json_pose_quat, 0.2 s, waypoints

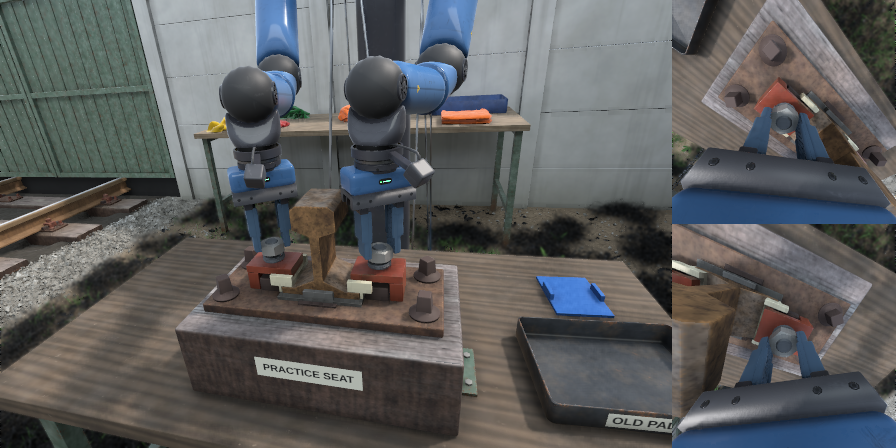R 575 -75 226, 0 0 -100, 55 -83 0, 36. L 574 102 226, 0 0 -100, 55 -83 0, 36. Base. Camera 1072 192 486, -87 -27 -40, -27 96 -7
{"right": {"position": [0.575, -0.075, 0.226], "rotation": [0.001, 0.957, 0.289, 0.001], "gripper": 0.036}, "left": {"position": [0.574, 0.102, 0.226], "rotation": [0.001, 0.957, 0.289, 0.000], "gripper": 0.036}, "base": [0.000, 0.000, 0.000]}

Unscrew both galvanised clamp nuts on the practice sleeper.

{"right": {"position": [0.576, -0.075, 0.225], "rotation": [0.001, 0.859, 0.512, 0.001], "gripper": 0.000}, "left": {"position": [0.573, 0.102, 0.225], "rotation": [0.001, 0.859, 0.512, 0.000], "gripper": 0.000}}
